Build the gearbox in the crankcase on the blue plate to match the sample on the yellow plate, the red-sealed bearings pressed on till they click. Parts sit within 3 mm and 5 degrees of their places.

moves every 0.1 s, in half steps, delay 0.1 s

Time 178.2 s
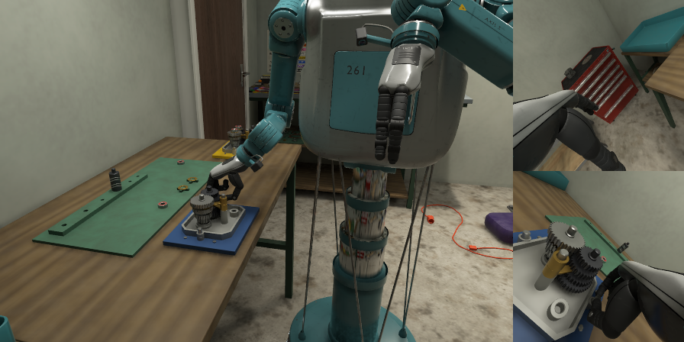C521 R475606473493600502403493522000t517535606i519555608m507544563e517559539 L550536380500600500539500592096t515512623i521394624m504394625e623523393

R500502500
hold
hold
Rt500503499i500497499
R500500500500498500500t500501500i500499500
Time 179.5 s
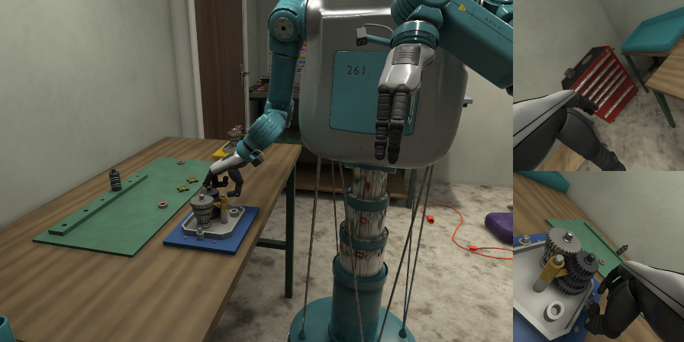C521 R474601473493600501402493519018t517523606i517569608m507544568e514558541 L550536379500600500539500592096t515512623i521394624m504394625e623523393

R422488536500466498500t500497500m500500505
R418496544500462496500
R426502554500462496500
R434504564500462496500
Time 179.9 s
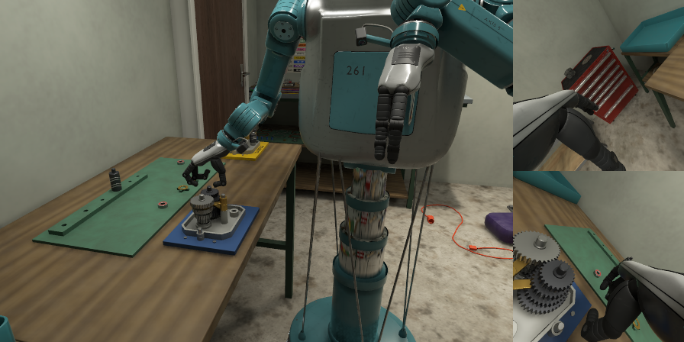C521 R459599481496600500400496495026t517519606i516575608m507544574e501545556 L550536380500600500539500592096t515512623i521394624m504394625e623523393

R442508572500462498500e464400576
R446508576500462498500
R450510578500464496500e482410552
R452510574500464496500e496432538
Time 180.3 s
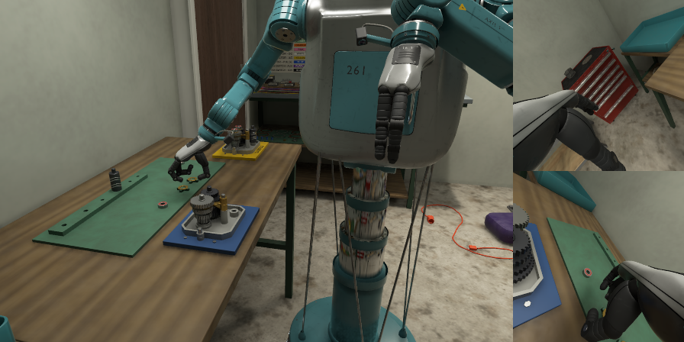C521 R447600496498600500405498468026t517519606i516575608m507544574e495525570 L550536380500600500539500592096t515512623i521394624m504394625e623523393

R458508562500470498500e500452524
R466504548500476500500e496464514
R482502528
R494502510500496500500
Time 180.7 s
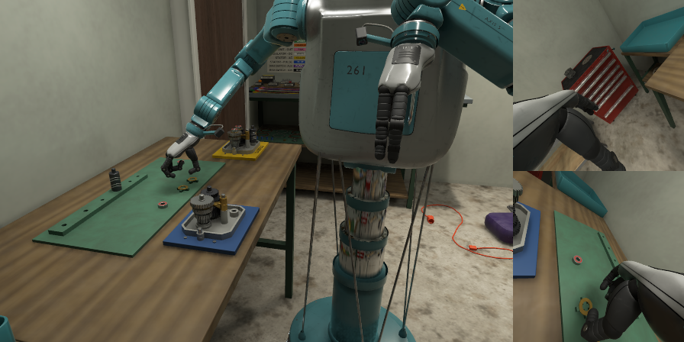C521 R439602508500600500414500450026t517519606i516575608m507544574e494517573 L550536380500600500539500592096t515512623i521394624m504394625e623523393

hold
hold
hold
R502518496e512526494
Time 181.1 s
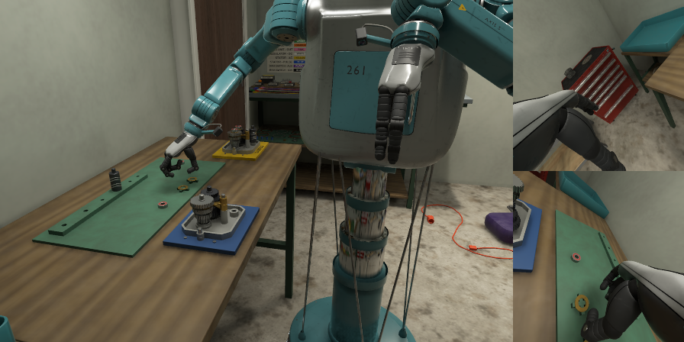C521 R439602508500600500414500449026t517519606i516575608m507544574e494517573 L550536380500600500539500592096t515512623i521394624m504394625e623523393

R506534490e522546488
R506538490
R502534496
R500532500
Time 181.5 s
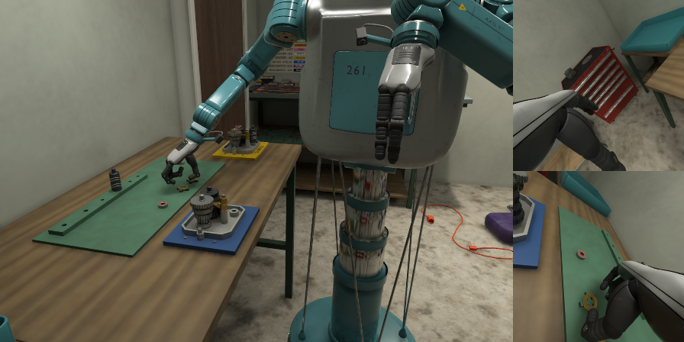C521 R439609507500600500414500449026t517519606i516575608m507544574e497525571 L550536380500600500539500592096t515512623i521394624m504394625e623523393

R500530500
R500518500
hold
hold
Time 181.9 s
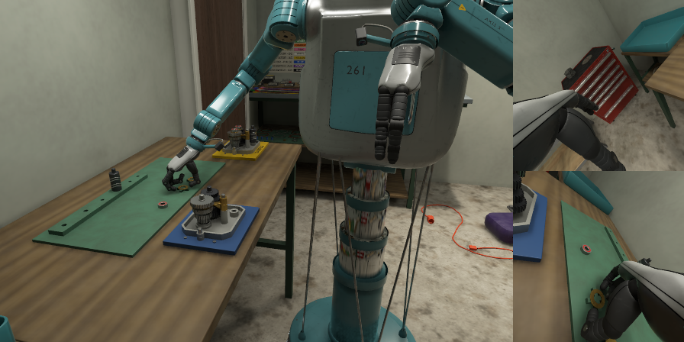C521 R439613507500600500414500449026t517519606i516575608m507544574e497527570 L550536380500600500539500592096t515512623i521394624m504394625e623523393

hold
Rt500505500i500495500
hold
Ri501495500
Ri501495500
Ri500495500
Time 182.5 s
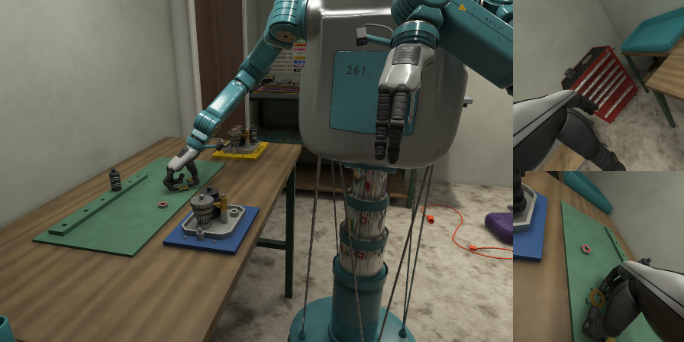C521 R439613507500600500414500449018t517524606i517570608m507544574e497527570 L550536380500600500539500592096t515512623i521394624m504394625e623523393

Rt501502500i501495500
Rt500499500i500499499
Rt500502499i500498498m500500498
R500490500m500500497
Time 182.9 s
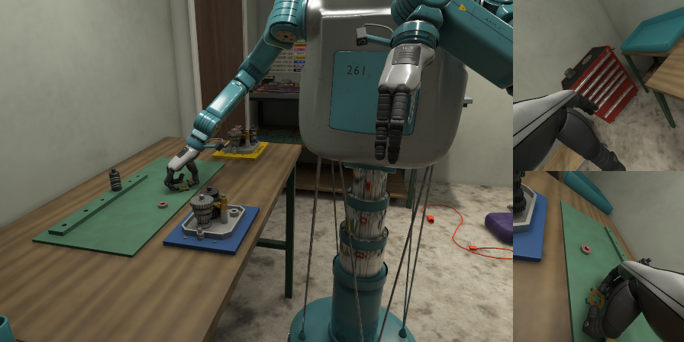C521 R439613507500600500414500449017t517524606i517566607m507544573e497527570 L550536380500600500539500592096t515512623i521394624m504394625e623523393

R500472500t500504499i500497499m500500497
R502458488500502500500i500496500m500500497
R510450470500504500500m500500497
R516450446500508500500m500500497
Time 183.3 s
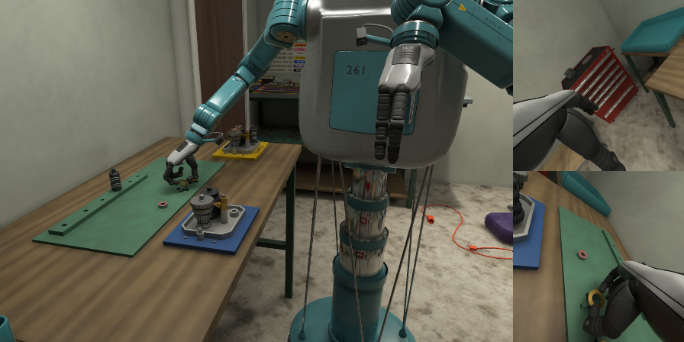C521 R440605504500600500413500450015t517525607i517566608m507544569e497525571 L550536380500600500539500592096t515512623i521394624m504394625e623523393

R522450424500512502500m500500497
R526452410500514502500i501496498m500500497e492552464
R528452408500516500500e480554452
R530454408500516500500e472554442
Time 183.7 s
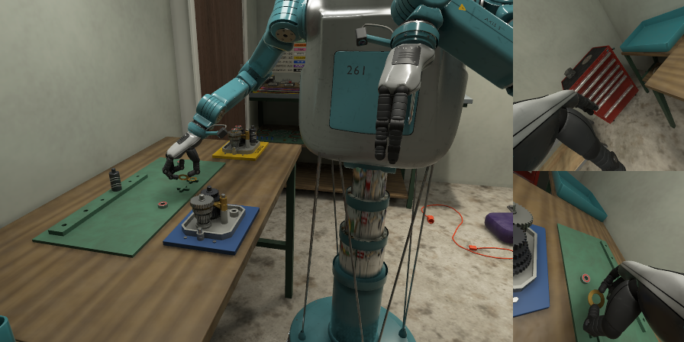C521 R445595487499600500409499459014t517525607i518566608m507544566e496534564 L550536380500600500539500592096t515512623i521394624m504394625e623523393

R532454408500514500500
R540460412500514500500
R554470420500514500500
R566482430500514500500
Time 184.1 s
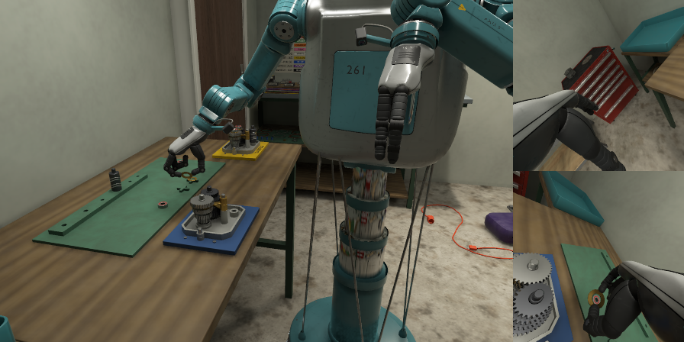C521 R454587469499600500405499469014t517525607i518566607m507544565e492546549 L550536380500600500539500592096t515512623i521394624m504394625e623523393

R572492442500514500500
R566506456500510500500e520540446
R550518472500506500500
R528520488
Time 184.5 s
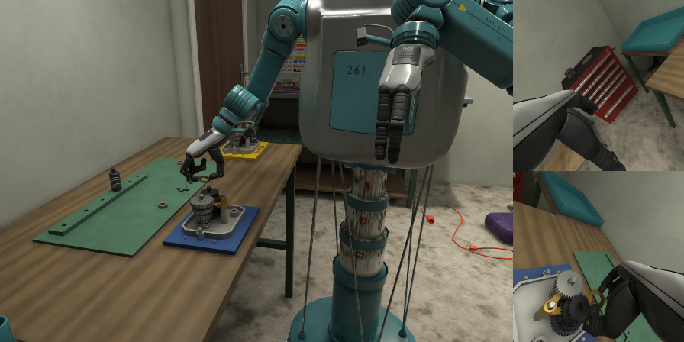C521 R467588460498600500403498476014t517525607i518566607m507544565e496555538 L550536379500600500539500592096t515512623i521394624m504394625e623523393

R512512496
hold
hold
hold
R498502502492500496500
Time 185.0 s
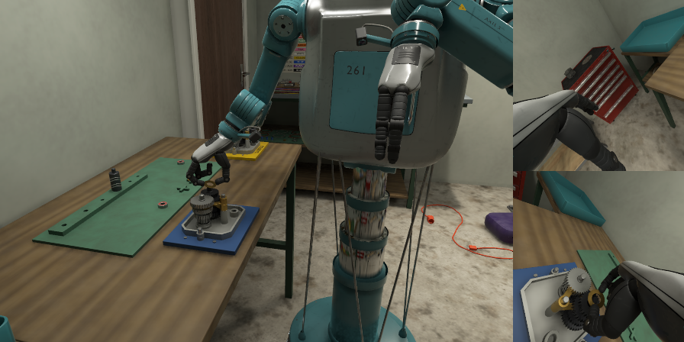C521 R469589459498600500403499477014t517525607i518566607m507544565e497556537 L550536380500600500539500592096t515512623i521394624m504394625e623523393

R496504504484500492500
R496506506480500492500
R498506506482500492500
R500512504
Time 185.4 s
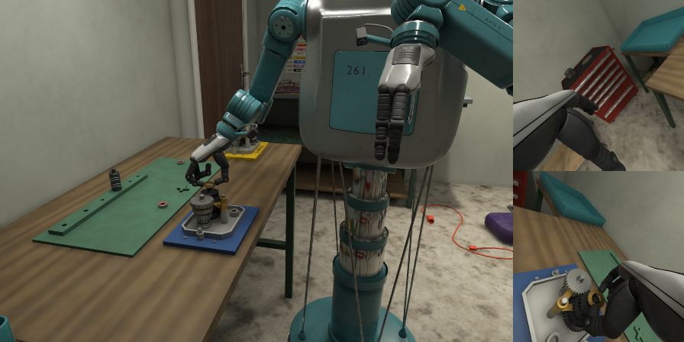C521 R468590459503599490403501477014t517525607i518566607m507544565e499553543 L550536380500600500539500592096t515512623i521394624m504394625e623523393

R500516500496500498500
R500520500
R500518500
R500512500
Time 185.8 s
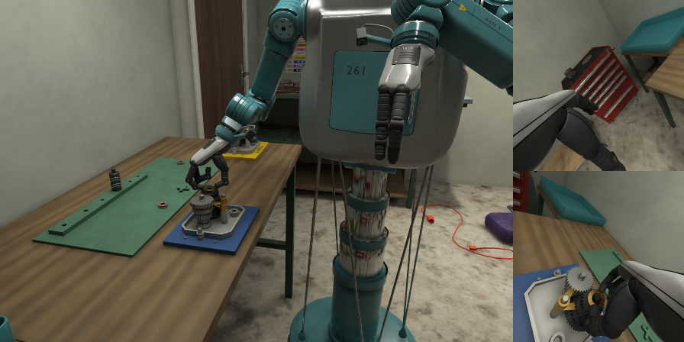C521 R468593460505599487403502477014t517525607i518566607m507544565e501553545 L550536380500600500539500592096t515512623i521394624m504394625e623523393

Rt500503498i500497500m500501499
hold
hold
Rt500501499i500498500
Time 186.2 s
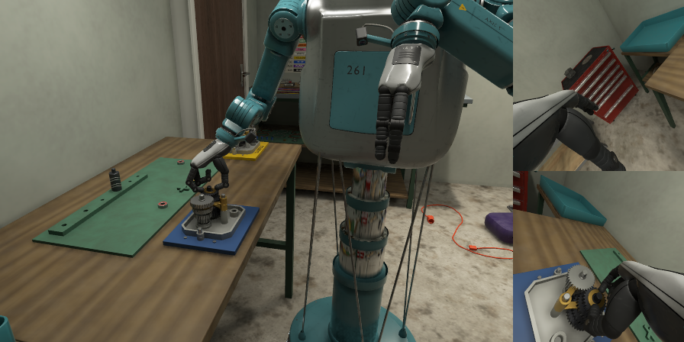C521 R468594459505599486403502477015t517526607i517566608m507545565e501553545 L550536380500600500539500592096t515512623i521394624m504394625e623523393

Rt500499500i500499500m500499501
R500504500500498500500i500501500
Rt500498500i500502500
Rt500497500i500503500
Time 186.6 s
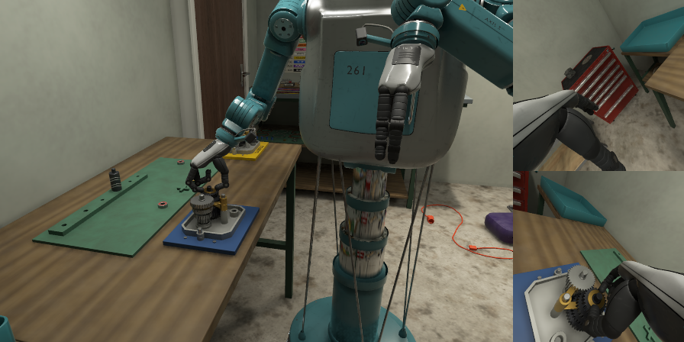C521 R468594459505599486403501476016t517525606i517567608m507544565e501553545 L550536380500600500539500592096t515512623i521394624m504394625e623523393

R500500502t500496500i500503500
R500480502500498500500t498493501i499509500m500500503
R496458502t499494500i499509500m500500506e478492500
R474452508502496500500t500498500i499504500m500500506
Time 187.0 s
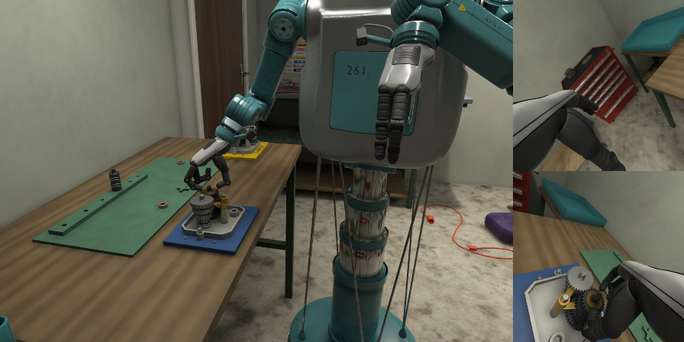C521 R468590460505599486403501475026t516518607i517575608m507544568e499552545 L550536380500600500539500592096t515512623i521394624m504394625e623523393

R452464518504494500500m499500505
R438486540504492502500
R438506564504490502500m500500502
R452520586506490502500
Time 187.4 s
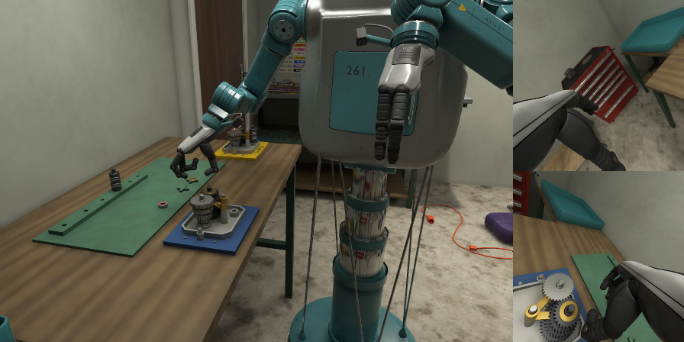C521 R457586468505599489405501470026t516518607i516575607m506544573e493545552 L550536379500600500539500592096t515512623i521394624m504394625e623523393

R468524596506490502500
R478528600506490504500
R480528600504488504500e536432566
R480528600504488504500e542440556
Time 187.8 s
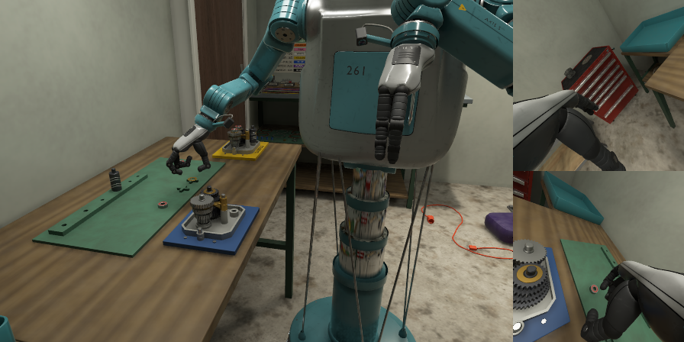C521 R451592488504600493407501462026t516518607i516575608m506544574e499532568 L550536380500600500539500592096t515512623i521394624m504394625e623523393

R478526600506488504500e556462540
R480528600506490504500e564482526
R480528598504490502500e558486520
R480528594504490502500e546488514
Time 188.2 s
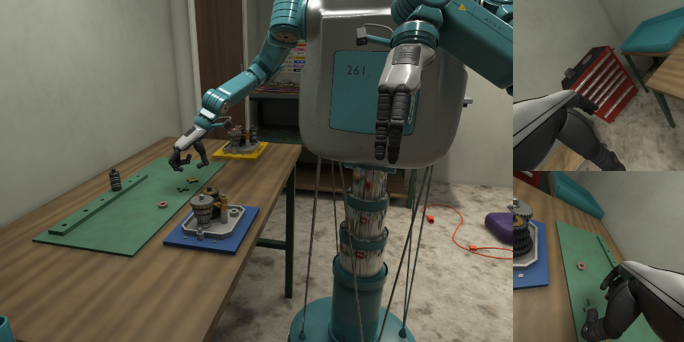C521 R446597509502600497411501455026t516518607i516575608m506544574e511525575 L550536380500600500539500592096t515512623i521394624m504394625e623523393

R482524588504490504500e534488510
R486520572504492504500e522488508
R490514554504494502500e512490506
R494508530
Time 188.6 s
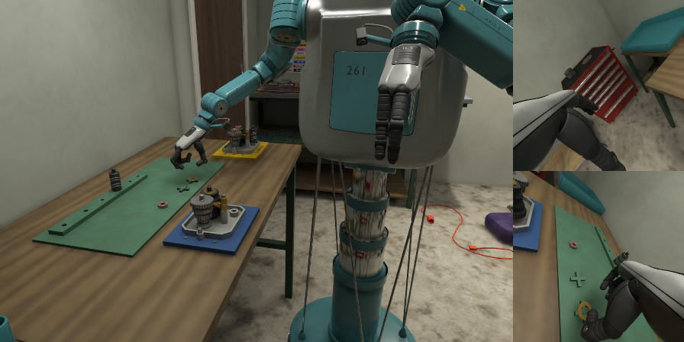C521 R443601524500600499414500449026t516518607i516575608m506544574e515522576 L550536380500600500539500592096t515512623i521394624m504394625e623523393

hold
hold
R500500498
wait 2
R504516494e512526488
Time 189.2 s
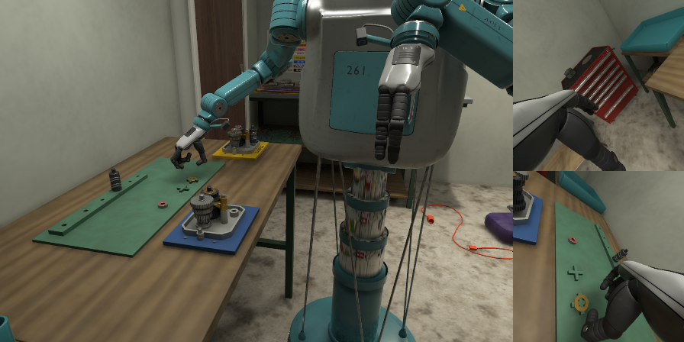C521 R443602525500600500414500449026t516518607i516575608m506544574e515522577 L550536380500600500539500592096t515512623i521394624m504394625e623523393

R506534488e520546478
R506540490
R502534496
R500532500
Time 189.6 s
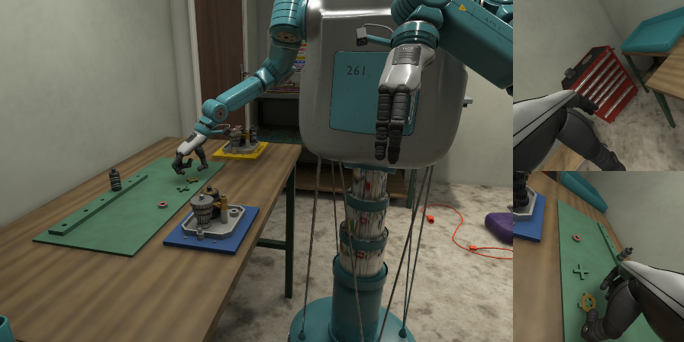C521 R444608524500600500414500449026t516518607i516575608m506544574e518530573 L550536379500600500539500592096t515512623i521394624m504394625e623523393

R500530500
R500518500
hold
R500500500
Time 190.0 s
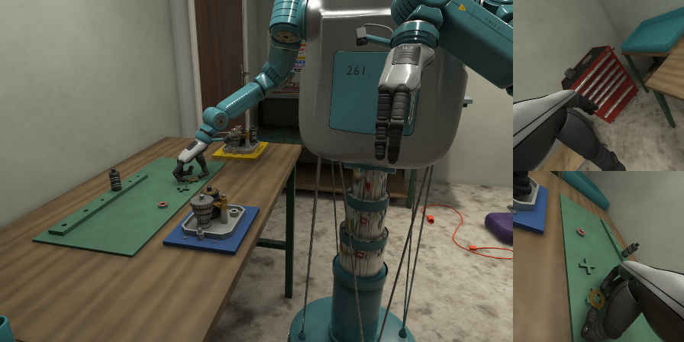C521 R444613524500600500414500449026t516518607i516575608m506544574e517531572 L550536380500600500539500592096t515512623i521394624m504394625e623523393

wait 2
Rt500505500i500495500
hold
Ri500495500
Ri500495500
Ri500495500
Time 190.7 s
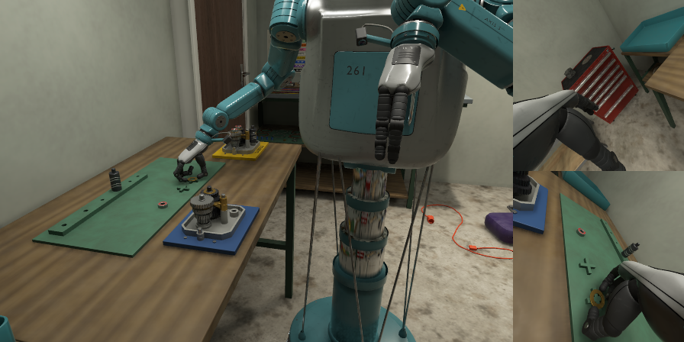C521 R444613524500600500414500449019t516523607i517570608m506544574e517532572 L550536380500600500539500592096t515512623i521394624m504394625e623523393

Rt501503500i501495500
Ri500499500
Rt500501499i500499499
Rt500502498i501497498m500500497
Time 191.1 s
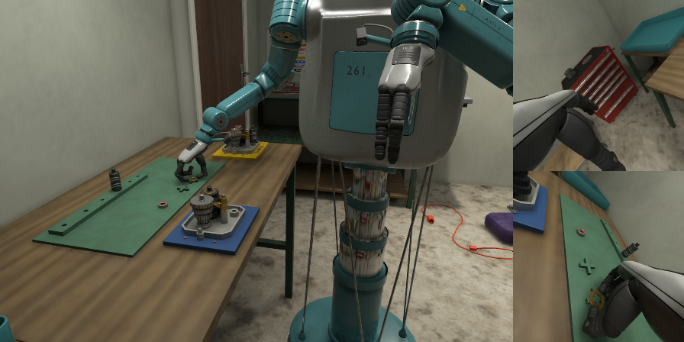C521 R444613524500600500414500449016t517524607i517567608m506544574e517531572 L550536380500600500539500592096t515512623i521394624m504394625e623523393

hold
R500490500t500503499i501496499m500500497
R500472500m500500497
R502460486500502500500m500500497
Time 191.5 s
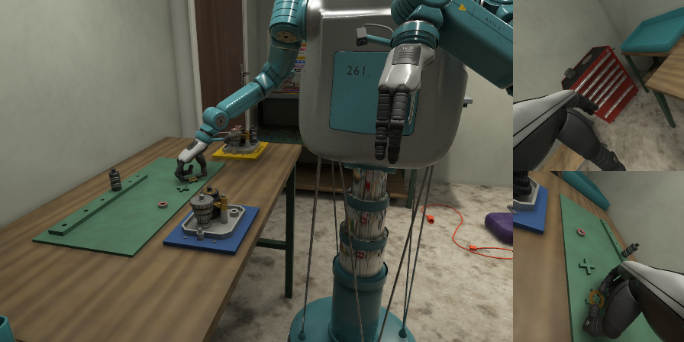C521 R444611524500600500414500449014t517526606i518566607m506544571e518530573 L550536380500600500539500592096t515512623i521394624m504394625e623523393

R504456462500508500500i500496499m500500497
R504460436500516502500
R506464414500522502500m500500497
R508468400500524500500e506574436
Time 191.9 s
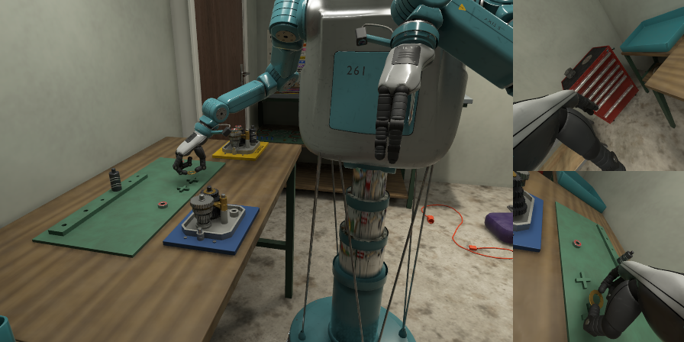C521 R444603514499600500410500456014t517526606i517566608m507544567e523539566 L550536380500600500539500592096t515512623i521394624m504394625e623523393

R508468396500526500500e486566436
R508468396500526500500e470558436
R508468396500526500500e460554430
R508468396500526500500e462556414
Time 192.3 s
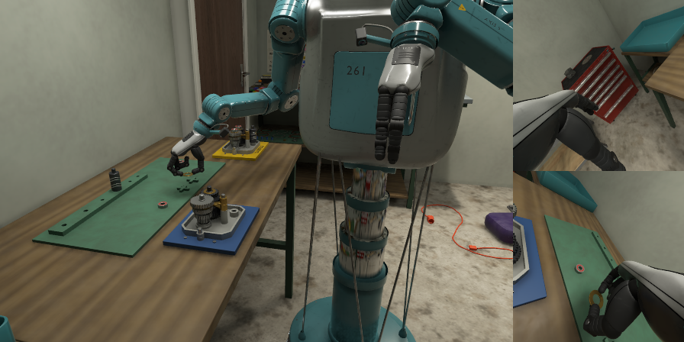C521 R446596493499600500404499473014t517526606i517566608m507544565e518552552 L550536380500600500539500592096t515512623i521394624m504394625e623523393

R508468396500526500500e468556396
R510470396500526500500e472552384
R512470396500526500500e464538386
R522474398500526500500e460524396
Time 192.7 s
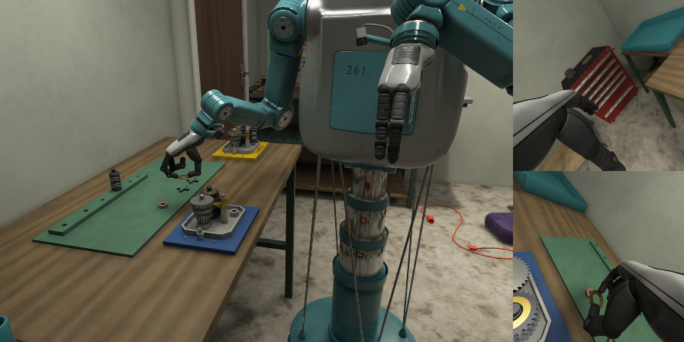C521 R448590471499600500400499492014t517526606i517566608m507544565e511562530 L550536380500600500539500592096t515512623i521394624m504394625e623523393

R536480406502526502500e470516404
R552488418502524500500e480510420
R564496430500522500500e500508430
R560506450500518500500e518506448
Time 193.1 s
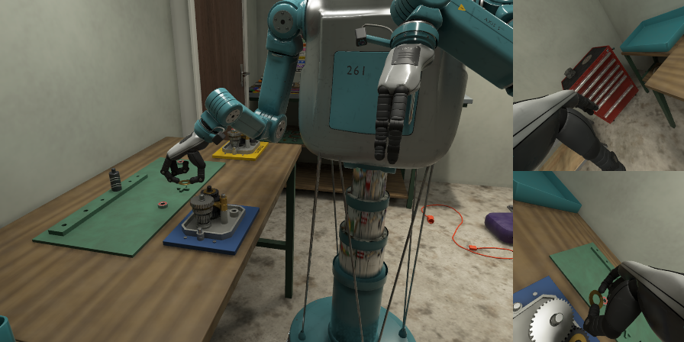C521 R457586453498600501401498511014t517526606i517566608m507544565e507565512 L550536379500600500539500592096t515512623i521394624m504394625e623523393

R548518470500510500500
R528520484500504498500
R512512494
hold
